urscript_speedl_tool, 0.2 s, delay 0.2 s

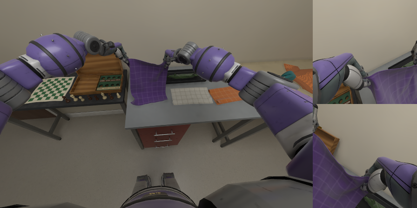R 55 393 572, -22 95 24, -21 -28 94, 0, tips 14 41 125, 25 48 125, 7 49 126, -10 43 56. L -173 348 553, 36 92 16, -5 19 -98, 0, tips 18 -39 125, 23 -50 125, 6 -43 123, -11 -43 56. Base. Head -5 55. Camera 1425, 0 82 57, 100 0 0

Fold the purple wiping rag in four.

speedl(in_tool([0.011, -0.017, -0.027, 0.00, 0.00, 0.00]), a=5) # right
rq_move(255) # right
set_thumb([0.000, 0.000, 0.000]) # right
set_index([0.000, 0.000, 0.000]) # right
set_middle([0.000, 0.000, 0.000]) # right
set_ring([0.000, 0.000, 0.000]) # right
speedl(in_tool([0.013, -0.002, -0.027, 0.03, -0.25, 0.02]), a=5) # left
rq_move(255) # left
set_thumb([0.000, 0.000, 0.000]) # left
set_index([0.000, 0.000, 0.000]) # left
set_middle([0.000, 0.000, 0.000]) # left
set_ring([0.000, 0.000, 0.000]) # left
set_base([0.000, 0.000, 0.00])
set_head([0.00, 0.00])
